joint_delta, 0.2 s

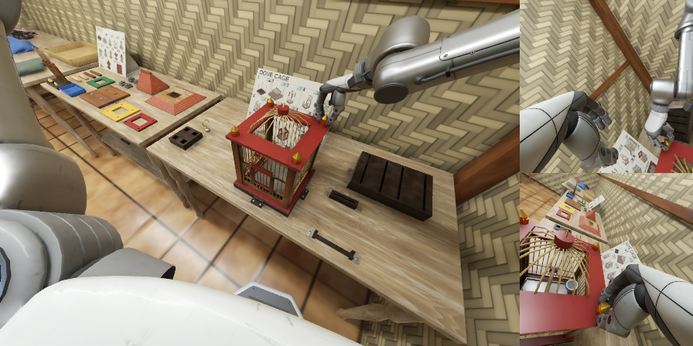R joints 125 49 -121 113 88 -23 48, 646 -19 278, -1 0 -100, 72 70 -1, 16, tips 15 32 134, 26 64 135, 7 65 135, -11 47 60. L joints 108 74 -63 101 113 -58 11, 634 151 581, 22 -26 -94, -60 72 -34, 42, tips 14 -22 134, 25 -80 135, 7 -80 135, -11 -80 131. Torso joints 670. Base. Camera 129 26 584, 61 20 -77, 31 -95 0

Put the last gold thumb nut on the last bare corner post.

R505490497532326402819485t498520493i498492497m499490495r500499500 L500501500501500500500501t500500500r500499500 B500500500
